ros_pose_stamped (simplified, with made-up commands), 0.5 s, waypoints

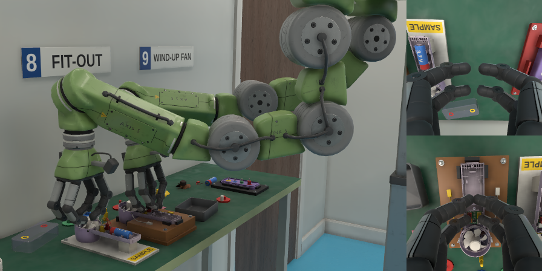R 466 193 864, -25 0 -97, 1 100 0, 0, tips 18 -7 146, 18 6 146, -18 13 147, -18 -14 147. L 454 434 900, 0 0 -100, 1 100 0, 9, tips 18 13 131, 18 -13 131, -18 -12 131, -18 12 131. Base. Camera -231 1123 1255, 50 -84 -19, -86 -51 2
right_pose: {position: {x: 0.4660, y: 0.1925, z: 0.8638}, orientation: {x: -0.004, y: -0.992, z: 0.000, w: 0.126}}
right_gripper: {position: 0.0000}
right_thumb: {thumb_x: 0.0184, thumb_y: -0.0070, thumb_z: 0.1460}
right_index: {index_x: 0.0184, index_y: 0.0060, index_z: 0.1457}
right_middle: {middle_x: -0.0184, middle_y: 0.0131, middle_z: 0.1471}
right_ring: {ring_x: -0.0184, ring_y: -0.0135, ring_z: 0.1472}
left_pose: {position: {x: 0.4543, y: 0.4342, z: 0.8999}, orientation: {x: -0.003, y: -1.000, z: -0.001, w: 0.002}}
left_gripper: {position: 0.0094}
left_thumb: {thumb_x: 0.0184, thumb_y: 0.0128, thumb_z: 0.1306}
left_index: {index_x: 0.0184, index_y: -0.0126, index_z: 0.1307}
left_middle: {middle_x: -0.0184, middle_y: -0.0122, middle_z: 0.1308}
left_ring: {ring_x: -0.0184, ring_y: 0.0122, ring_z: 0.1308}
base: {forward: 0.0000, left: 0.0000, turn_left: 0.000}

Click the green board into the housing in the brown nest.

right_pose: {position: {x: 0.4636, y: 0.1909, z: 0.8613}, orientation: {x: -0.004, y: -0.991, z: 0.000, w: 0.130}}
right_thumb: {thumb_x: 0.0184, thumb_y: -0.0070, thumb_z: 0.1450}
right_index: {index_x: 0.0184, index_y: 0.0050, index_z: 0.1458}
right_middle: {middle_x: -0.0184, middle_y: 0.0074, middle_z: 0.1453}
right_ring: {ring_x: -0.0184, ring_y: -0.0081, ring_z: 0.1453}
left_pose: {position: {x: 0.4527, y: 0.4332, z: 0.9010}, orientation: {x: -0.003, y: -1.000, z: -0.001, w: 0.001}}
left_gripper: {position: 0.0091}
left_thumb: {thumb_x: 0.0184, thumb_y: 0.0126, thumb_z: 0.1297}
left_index: {index_x: 0.0184, index_y: -0.0124, index_z: 0.1310}
left_middle: {middle_x: -0.0184, middle_y: -0.0124, middle_z: 0.1310}
left_ring: {ring_x: -0.0184, ring_y: 0.0125, ring_z: 0.1310}
base: {forward: -0.0002, left: -0.0001, turn_left: 0.000}
